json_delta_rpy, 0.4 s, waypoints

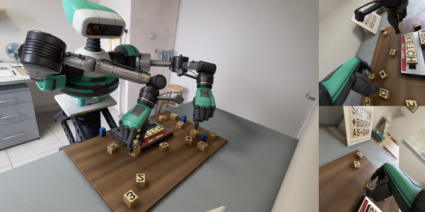R 554 -114 67, 3 -7 -100, 21 -98 7, 13, tips 15 26 124, 15 66 125, 6 43 70, -10 40 62, -21 39 56. L 608 146 99, 0 0 -100, -63 78 0, 23, tips 16 -20 125, 15 -74 126, 6 -43 74, -10 -40 66, -21 -39 60. Base. Camera 910 -423 429, -60 68 -41, 71 69 10

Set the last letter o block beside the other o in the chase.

{"right": {"position": {"x": -46.6, "y": 58.3, "z": 22.1}, "rotation": {"roll": -1.6, "pitch": -2.4, "yaw": 37.0}, "grip": 0.00, "thumb": {"thumb_x": 1.2, "thumb_y": 17.1, "thumb_z": -3.9}, "index": {"index_x": 2.2, "index_y": -16.1, "index_z": -5.3}, "middle": {"middle_x": 0.0, "middle_y": 0.0, "middle_z": -4.9}, "ring": {"ring_x": 0.1, "ring_y": 0.8, "ring_z": -4.8}, "little": {"little_x": -0.3, "little_y": 0.8, "little_z": -3.2}}, "left": {"position": {"x": -0.3, "y": 0.1, "z": 0.2}, "thumb": {"thumb_x": -0.1, "thumb_y": -0.1, "thumb_z": 0.0}, "index": {"index_x": -0.1, "index_y": 0.3, "index_z": 0.0}, "middle": {"middle_x": -0.1, "middle_y": -0.2, "middle_z": 0.3}, "ring": {"ring_x": 0.0, "ring_y": 0.0, "ring_z": -0.1}, "little": {"little_x": 0.3, "little_y": 0.1, "little_z": 0.1}}, "base": {"forward": 0.2, "left": -0.1, "turn_left": 0.0}}
